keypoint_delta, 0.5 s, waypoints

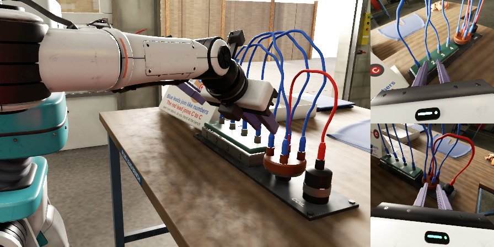R 172 201 666, 54 60 59, 74 0 -67, 28. L 57 220 1017, 79 59 -16, -20 1 -98, 28. Base. Camera 380, 0 28 96, 100 0 0

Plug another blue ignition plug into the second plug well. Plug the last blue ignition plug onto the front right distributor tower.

R483458487496503499496503499 L472465493495506500495507500 B500500500
